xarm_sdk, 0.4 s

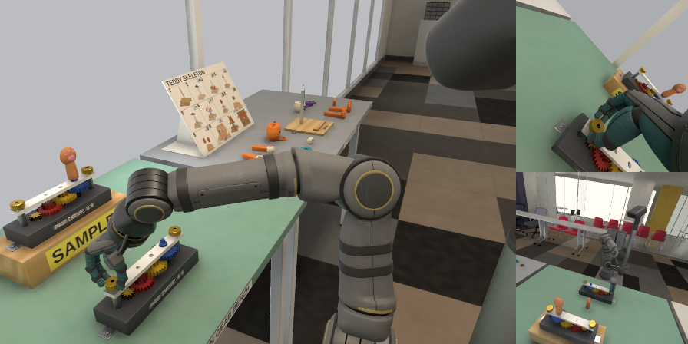R 474 86 94, -1 1 -100, 100 -1 -1, 24, tips 11 20 104, 20 56 105, 5 57 105. Base. Camera 39 429 548, 37 -82 -44, -91 -41 0
arm.set_servo_cartesian([474.3, 86.0, 94.4, -179.4, -0.6, 89.6])
arm.set_gripper_position(254)
arm.move_thumb(11.3, 19.7, 104.4)
arm.move_index(19.5, 55.8, 105.2)
arm.move_middle(4.8, 56.8, 105.2)
base.move(0.0, 0.0, 0.0)

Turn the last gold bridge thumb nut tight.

arm.set_servo_cartesian([474.2, 85.9, 94.5, -179.5, -0.6, 89.6])
arm.set_gripper_position(465)
arm.move_thumb(12.4, 11.1, 104.4)
arm.move_index(19.5, 66.8, 105.2)
arm.move_middle(4.8, 67.8, 105.2)
base.move(-0.1, 0.0, 0.0)
